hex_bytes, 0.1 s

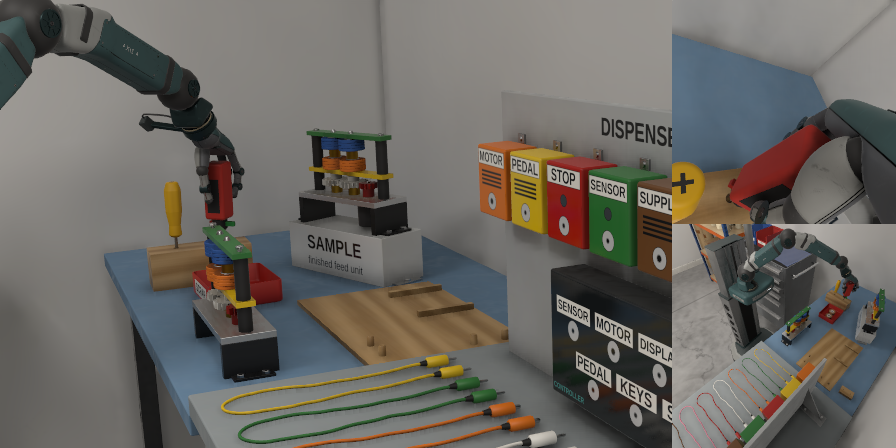R -242 334 1987, 0 100 0, 50 0 87, 49, tips 15 16 124, 21 79 125, 4 80 125. Base. Camera 1320, -1 20 98, 100 6 0

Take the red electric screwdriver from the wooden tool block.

8017FE80F8008008008877FD798803803829800800800800800800800
